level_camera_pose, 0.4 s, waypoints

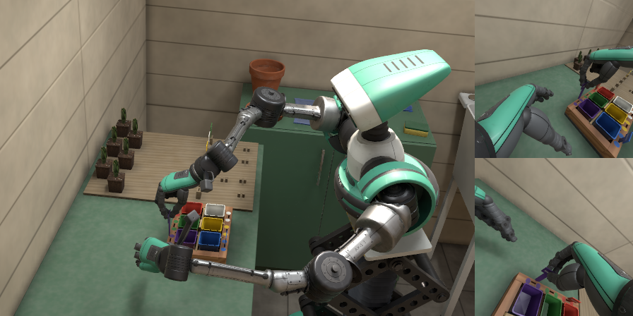R -104 964 1272, -10 99 1, -99 -10 12, 0, tips 15 41 124, 24 54 125, 7 54 125, -10 43 56, -22 42 51. L -95 981 1133, 28 72 64, 91 0 -41, 96, tips 15 12 123, 21 -106 124, 4 -106 125, -13 -107 122, -28 -104 102. Base. Camera 1964, 4 52 85, 100 -7 0
R474741568490599501401490512000t500500500i500500500m500500500r500500500l500500500 L476745533528572564591500459096t500500500i500500500m500500500r500500500l500500500 B500500500

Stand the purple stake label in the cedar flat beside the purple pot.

R474743568490599501401490512000t501510496i499496499m499495497r500499500
